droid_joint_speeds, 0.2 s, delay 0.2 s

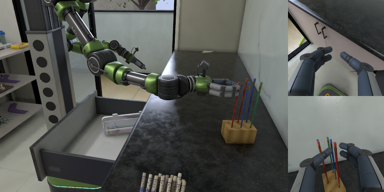R joints 34 37 54 91 -54 0, 812 -564 421, 94 -34 2, -34 -94 -2, 17, tips 0 -17 145, 12 17 146, -12 16 147. L joints -4 -36 131 26 -39 88, 420 217 247, 69 32 -64, 42 -91 0, 20, tips 0 20 145, 12 -18 147, -12 -18 147. Torso joints 603. Base. Camera 557 -1309 727, -8 91 -42, 100 8 -1

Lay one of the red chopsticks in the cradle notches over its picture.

[0.00, -0.01, 0.02, -0.01, 0.00, 0.02, 0.87, 0.000, 0.000, 0.000, 0.000, 0.000, 0.000, 0.000, 0.000, 0.000, 0.00, 0.00, 0.00, 0.00, 0.00, 0.00, 0.84, 0.000, 0.000, 0.000, 0.000, 0.000, 0.000, 0.000, 0.000, 0.000, 0.000, 0.000, 0.000, 0.00]
